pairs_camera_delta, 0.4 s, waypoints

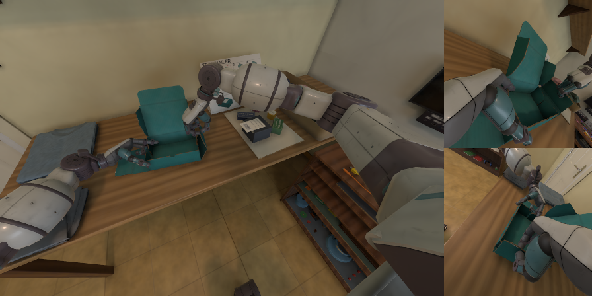R -97 -68 680, 19 61 77, -95 30 0, 0, tips 24 48 132, 28 67 135, 9 56 79. L -328 21 682, 94 21 26, 3 73 -69, 80, tips 20 9 153, 21 -129 153, 9 -54 93. Base. Camera 592, 0 -66 -75

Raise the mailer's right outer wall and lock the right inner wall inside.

R: position x=-38 y=+12 z=+1 rotation rx=+3.5 ry=+11.2 rz=-10.2 thumb thumb_x=+1 thumb_y=+6 thumb_z=-3 index index_x=+1 index_y=-7 index_z=-4 middle middle_x=+0 middle_y=-1 middle_z=+0 | L: position x=+0 y=+10 z=+11 rotation rx=-3.9 ry=+0.3 rz=-2.4 grip=-15 thumb thumb_x=+4 thumb_y=-15 thumb_z=+3 index index_x=-11 index_y=+1 index_z=-3 middle middle_x=+0 middle_y=+0 middle_z=+1 | base forward=+0 left=+0 turn_left=+0.0
